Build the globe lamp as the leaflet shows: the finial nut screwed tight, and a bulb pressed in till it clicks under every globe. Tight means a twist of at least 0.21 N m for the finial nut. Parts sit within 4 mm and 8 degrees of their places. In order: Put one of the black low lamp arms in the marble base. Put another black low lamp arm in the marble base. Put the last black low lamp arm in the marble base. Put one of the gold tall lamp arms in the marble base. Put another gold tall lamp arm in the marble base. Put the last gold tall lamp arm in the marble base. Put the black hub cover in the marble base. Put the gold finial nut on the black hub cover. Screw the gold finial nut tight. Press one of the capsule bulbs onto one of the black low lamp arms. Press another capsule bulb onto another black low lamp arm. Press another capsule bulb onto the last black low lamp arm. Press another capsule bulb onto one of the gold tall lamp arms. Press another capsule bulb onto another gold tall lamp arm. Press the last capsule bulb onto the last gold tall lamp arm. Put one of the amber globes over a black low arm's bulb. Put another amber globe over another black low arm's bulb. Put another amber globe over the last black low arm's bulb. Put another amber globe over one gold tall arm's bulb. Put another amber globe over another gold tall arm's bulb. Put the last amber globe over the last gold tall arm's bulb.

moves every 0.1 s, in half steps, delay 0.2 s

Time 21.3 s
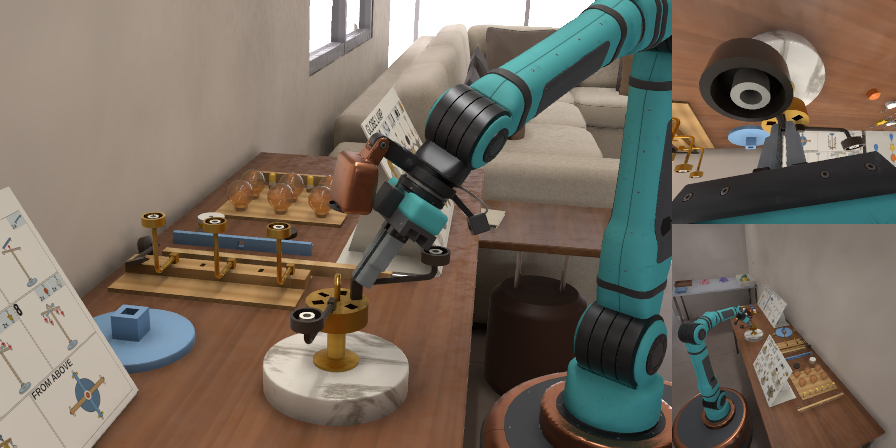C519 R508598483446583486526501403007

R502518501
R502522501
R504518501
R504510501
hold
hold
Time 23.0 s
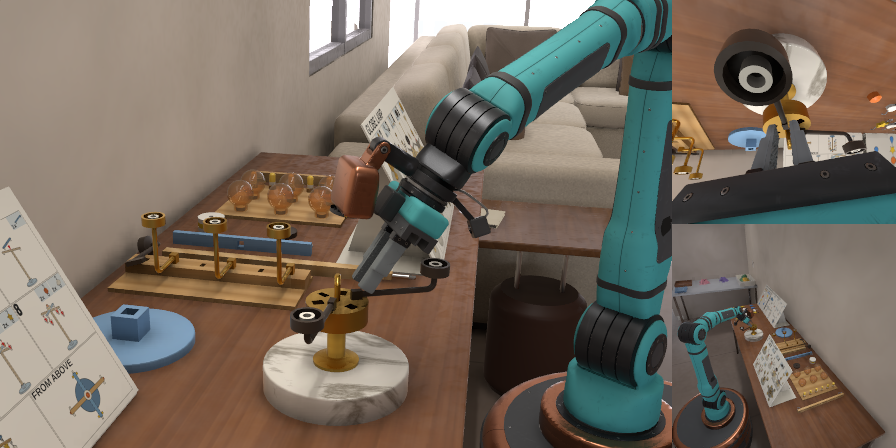C519 R508596485447583486527502404017

R417462597512474495500
R413474603513472494500
R411482604513472494500
R410488606513472495500
R410492607513472497500
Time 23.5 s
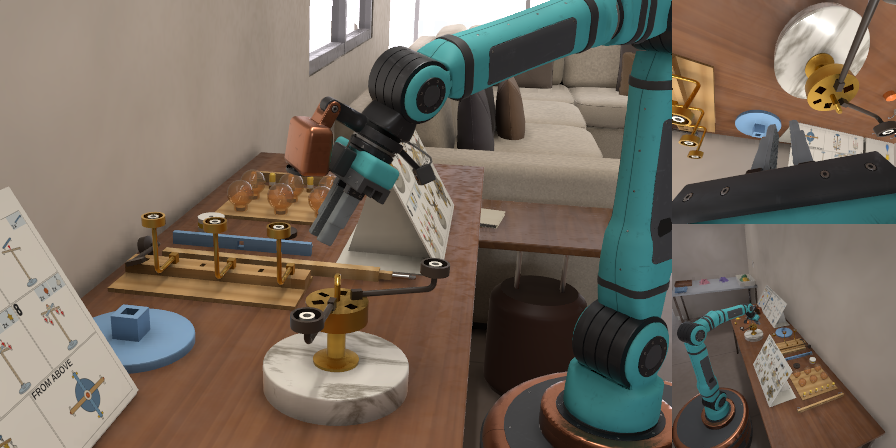C519 R493589503452587484543507410017

R409494607511470497500
R412496607512470496500
R409498607512470496500
R410500607511470496500
R410502607511470496500
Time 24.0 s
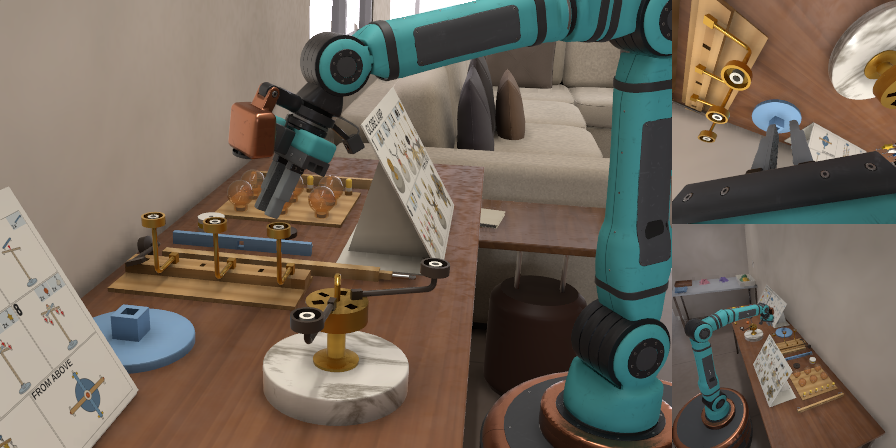C519 R471588528460590482564513424017

R410504605510470495500
R411506606509470497500
R410510606509472498500
R410514605507472497500
R411520605508470497500
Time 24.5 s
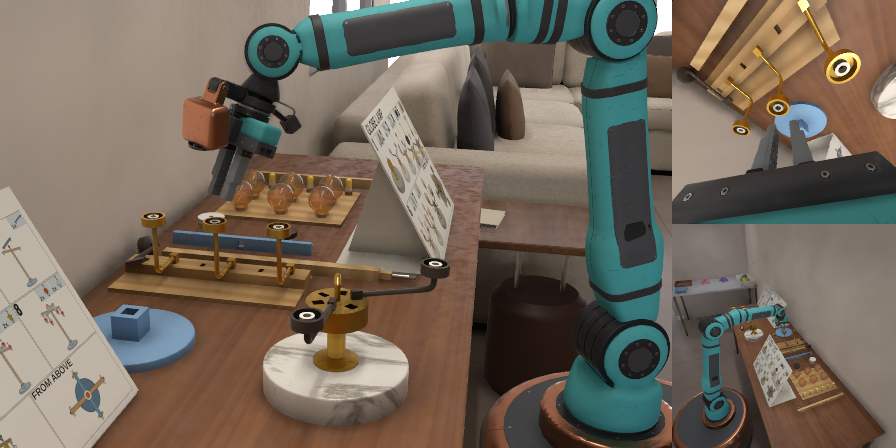C519 R451590550467592480580515442017

R413528604507470496500
R415536603507470496500
R417546599505472497500
R420558593505472497500
R431578583504476498500
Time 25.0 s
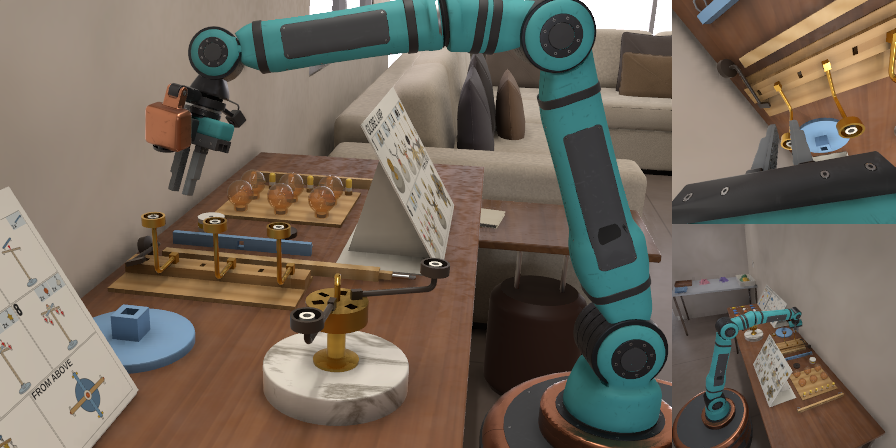C519 R432597572475594478591515462017

R442592568504480499500
R463590546
R479576527502492501500
R495546512
hold
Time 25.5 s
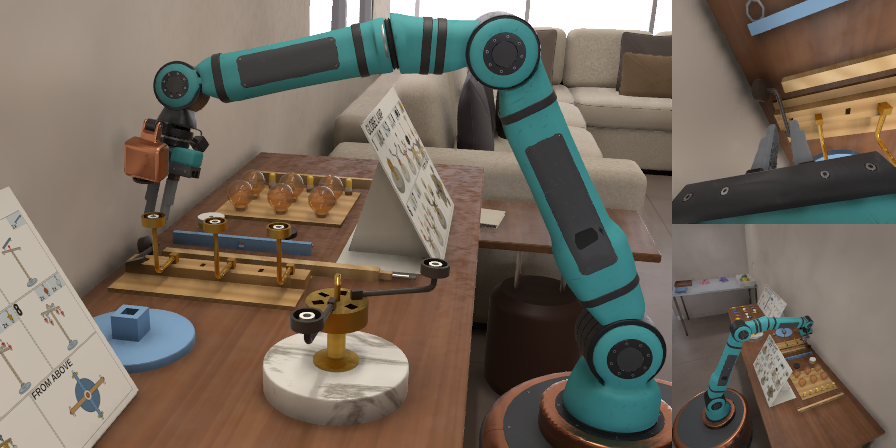C519 R420615586480595476596514475017

hold
hold
hold
R497512497500504502500
R494528491503504503500
R491540490503504503500
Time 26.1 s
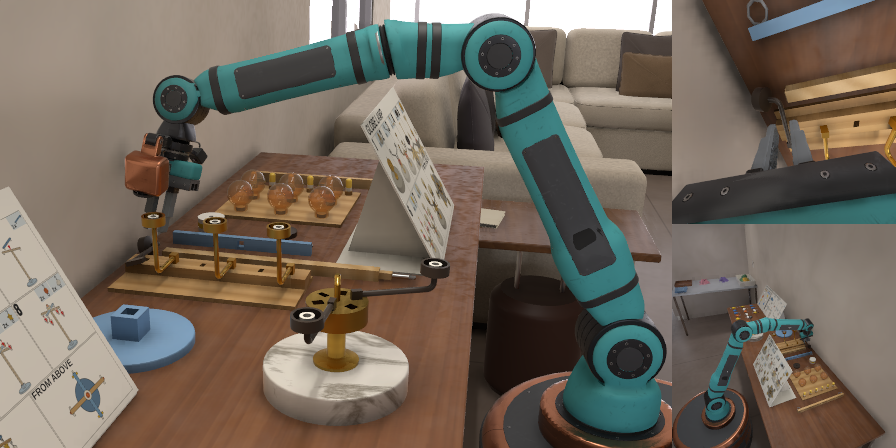C519 R419618586479595477596515475017

R493540489503504503500
R493534491
R496526493
hold
hold
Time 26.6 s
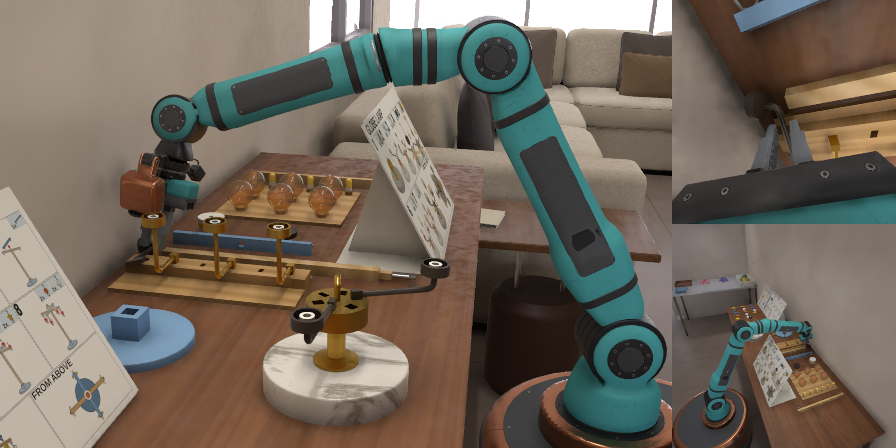C519 R417627584477595479595517473017

hold
R502498501500500500483
hold
hold
hold
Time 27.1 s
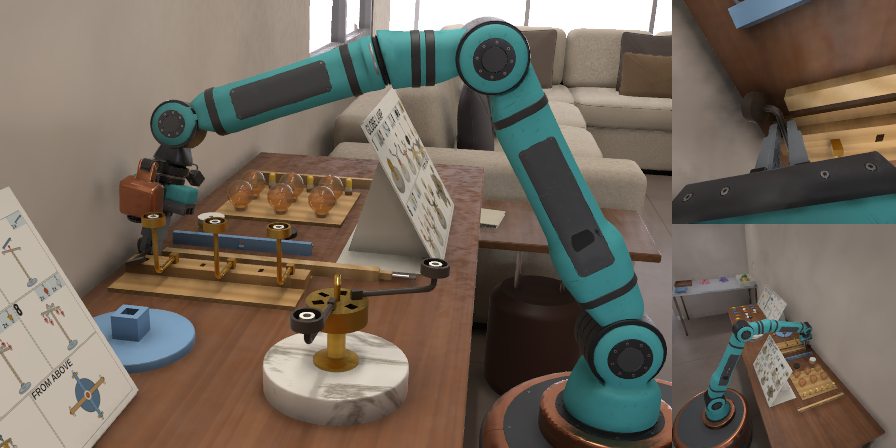C519 R417628584477595479595517473007

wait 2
R502476499
R502452499
R506418498500504500500
R513394494499508498500
R526378488498518492500
R538374480496530487500
